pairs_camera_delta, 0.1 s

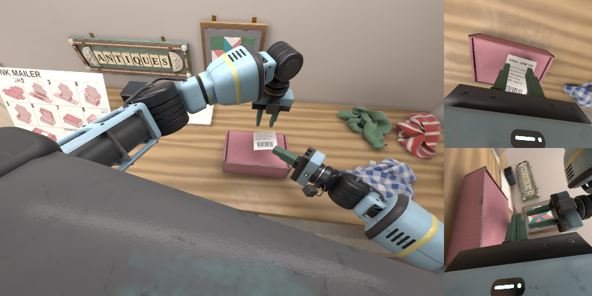R 174 9 535, -75 -50 44, 1 -67 -74, 0. L 147 -87 580, 0 59 81, 100 8 -5, 34. Base. Head 18 54. Camera 576, 0 -59 -81

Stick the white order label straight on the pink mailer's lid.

R: position x=+0 y=+10 z=+4 rotation rx=+0.0 ry=-0.4 rz=-0.5 | L: position x=+3 y=+9 z=+7 | base forward=+0 left=+0 turn_left=+0.0
